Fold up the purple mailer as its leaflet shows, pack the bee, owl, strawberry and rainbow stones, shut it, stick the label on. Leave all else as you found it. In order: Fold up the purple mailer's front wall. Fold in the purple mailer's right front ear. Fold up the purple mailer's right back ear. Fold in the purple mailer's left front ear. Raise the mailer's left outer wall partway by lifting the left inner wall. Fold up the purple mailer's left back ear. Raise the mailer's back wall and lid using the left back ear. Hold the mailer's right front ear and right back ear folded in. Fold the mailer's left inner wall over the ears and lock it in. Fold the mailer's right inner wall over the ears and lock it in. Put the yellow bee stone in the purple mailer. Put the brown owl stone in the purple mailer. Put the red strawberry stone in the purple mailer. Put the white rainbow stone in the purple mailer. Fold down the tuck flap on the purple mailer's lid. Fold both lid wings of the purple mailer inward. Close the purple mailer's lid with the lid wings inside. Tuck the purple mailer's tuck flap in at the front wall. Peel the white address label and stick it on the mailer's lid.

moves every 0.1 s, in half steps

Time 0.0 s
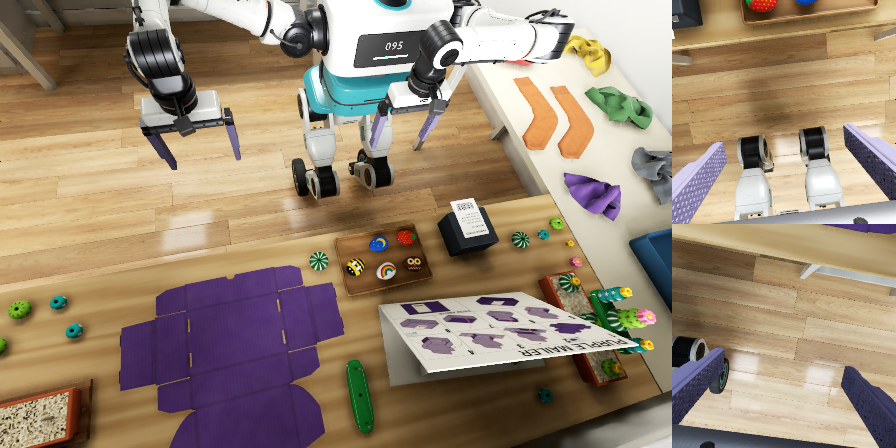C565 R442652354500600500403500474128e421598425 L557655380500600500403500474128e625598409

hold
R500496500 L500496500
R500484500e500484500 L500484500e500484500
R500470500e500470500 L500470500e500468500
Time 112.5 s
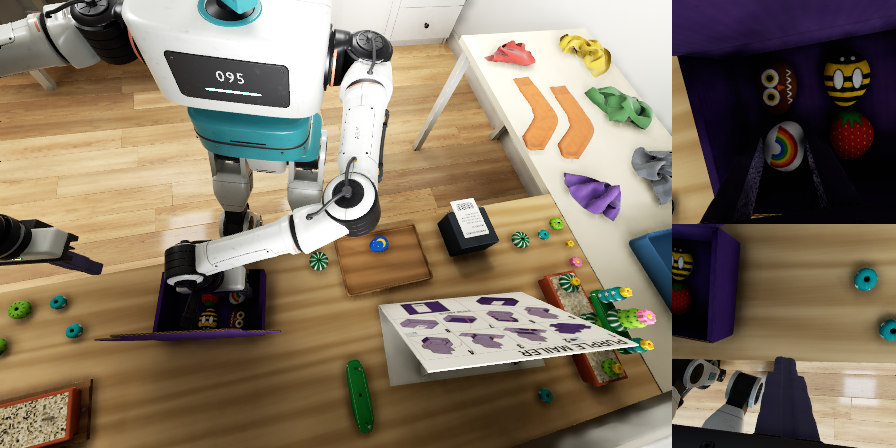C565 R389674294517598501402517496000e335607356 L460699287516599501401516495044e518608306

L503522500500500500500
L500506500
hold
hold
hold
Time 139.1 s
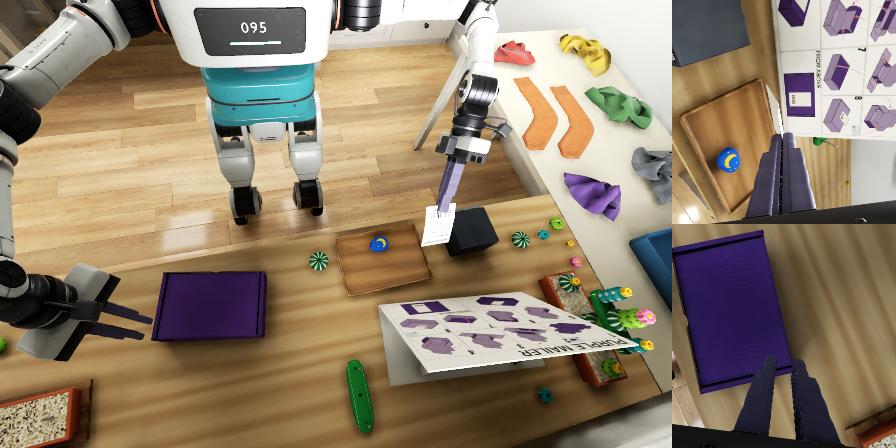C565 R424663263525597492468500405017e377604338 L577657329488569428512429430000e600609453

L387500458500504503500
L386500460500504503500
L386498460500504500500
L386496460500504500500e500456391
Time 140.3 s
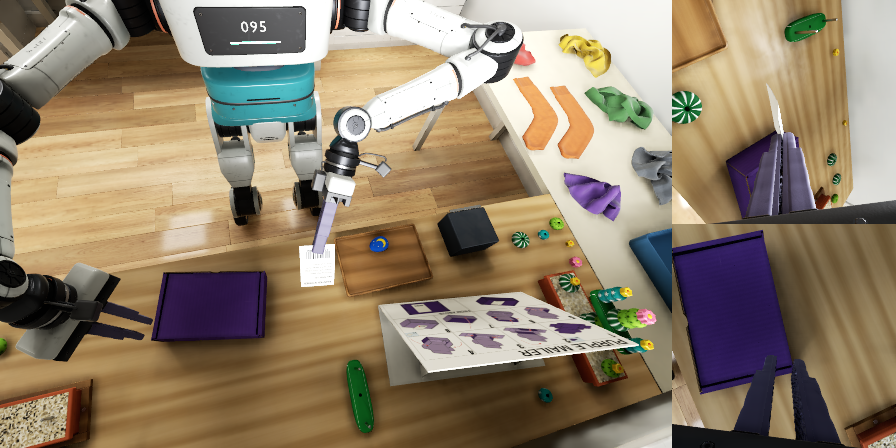C565 R424662263525597492468500405017e377604338 L503656301481569430506430429000e584591382

L387498461498504501500e414498418
L387498461498504501500e407502426
L386498460500504500500e405500436
L387498458500504500500e399504444
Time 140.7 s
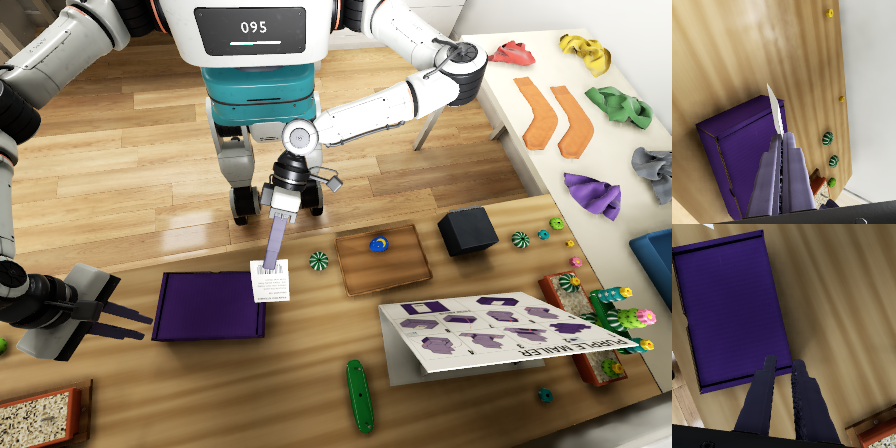C565 R424663263525597492468500405017e377604338 L478655292479569431505430429000e564590365

L387496458498504501500e399506454
L389496460498504501500
L389496460
L387498458499504498500
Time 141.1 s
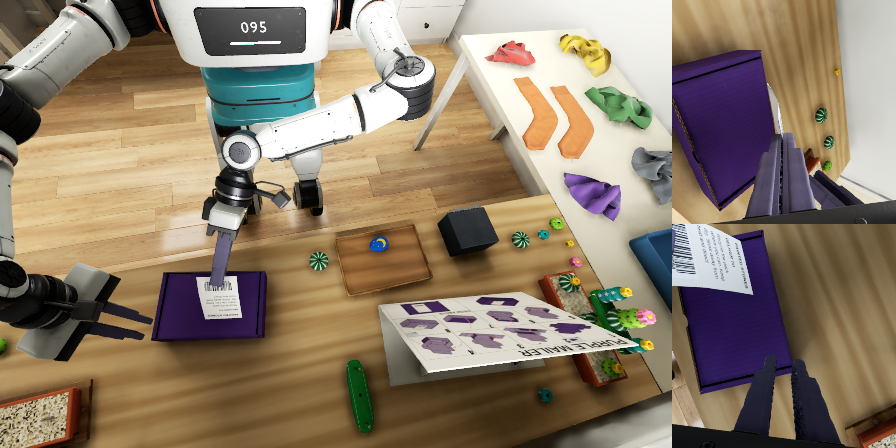C565 R424663263525597492468500405017e377604338 L454655283478569431503430429000e541592356

L396498462
L435498476498502501500
L480498491
L503498497498502501500
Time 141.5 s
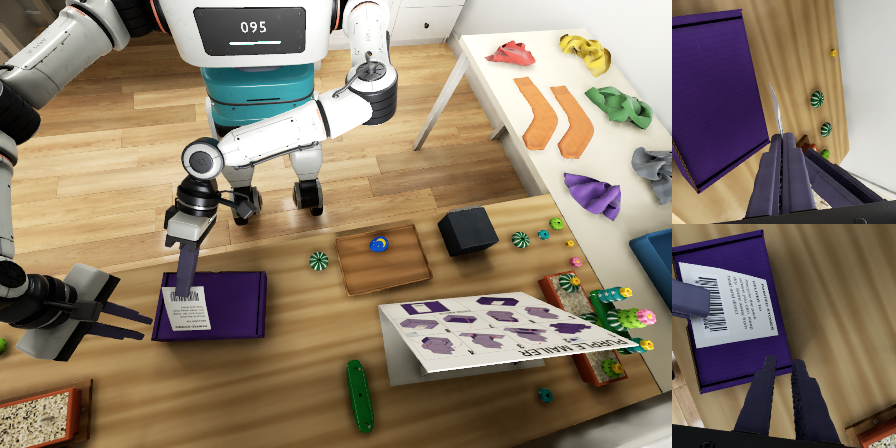C565 R424663263525597492468500405017e377604338 L442655279477569431503430429000e526595354

hold
L502504499
L502522499
L503542500
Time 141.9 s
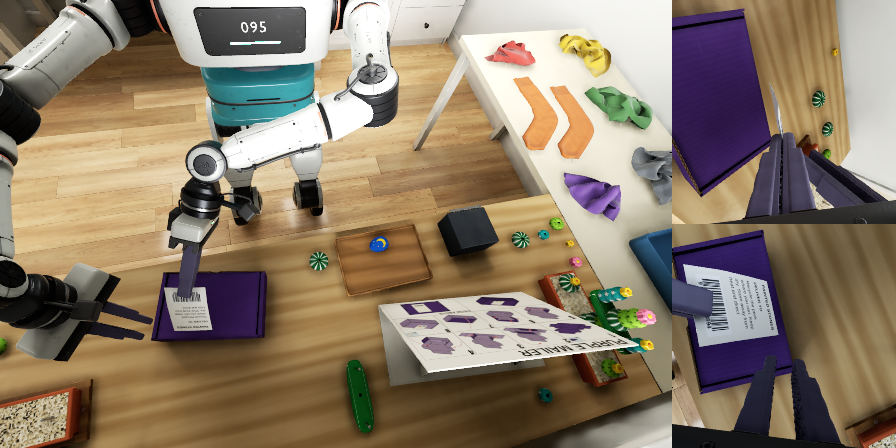C565 R424663263525597492468500405017e377604338 L442658279476568431502429429000e526596354

L501548504
L501544507
L500534513
R503502500501504502500 L501528517
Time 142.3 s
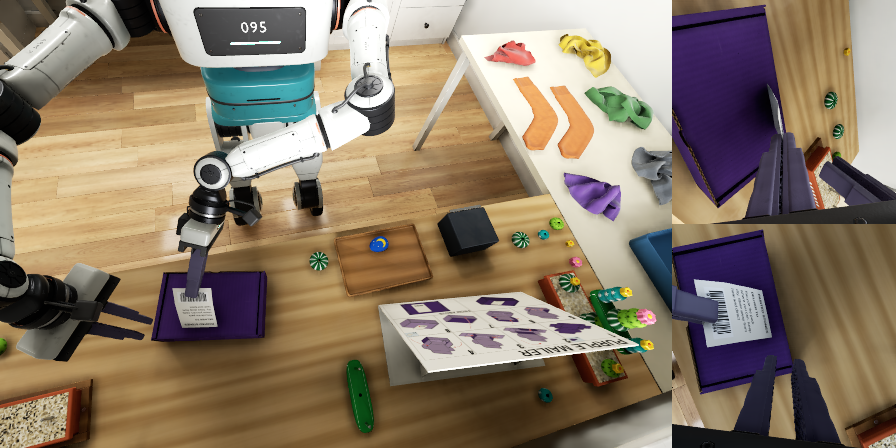C565 R424663263525597492467500405017e377604338 L442666281476568431502429429000e526601354

R517510504505520506500 L501526520e503504500
R530518508509536511500 L499528521
R540520511509542514500 L499528521
R540522511510544515500 L501532520
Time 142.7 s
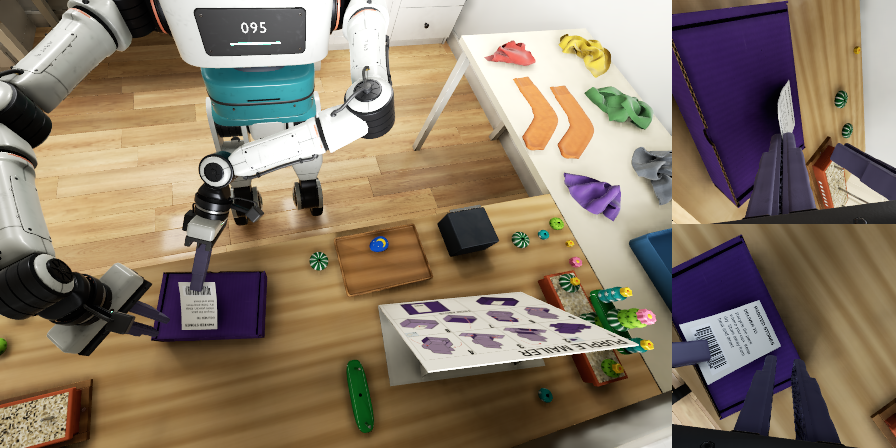C565 R431666265515599492444502417017e382604336 L442673286476568431502429429000e527603354

R540522511512546514500 L500536516
R540524511512546514500 L500536513
R546528514512546514500 L499534511
R547528516510542512500 L501528507
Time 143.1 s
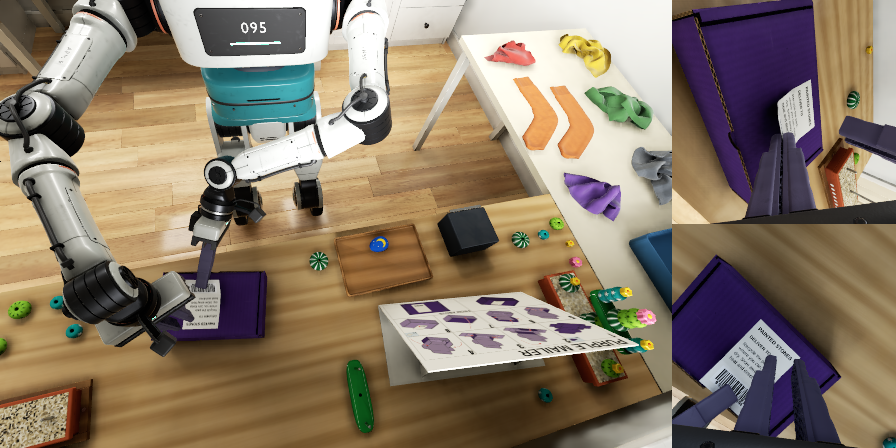C565 R440672268502600498419501441017e395605333 L442680288476568431502429429000e526608354

R532518510506526508500 L500516503
hold
L498500501
hold
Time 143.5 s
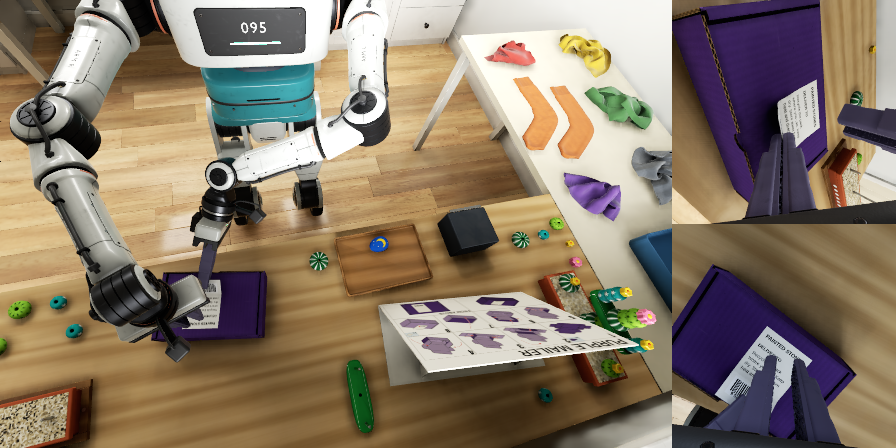C565 R443673269500600500415500448017e402606332 L442681289476568431502429429000e526609354

hold
hold
R501526507e493508501
R502552514500502500500e483516504
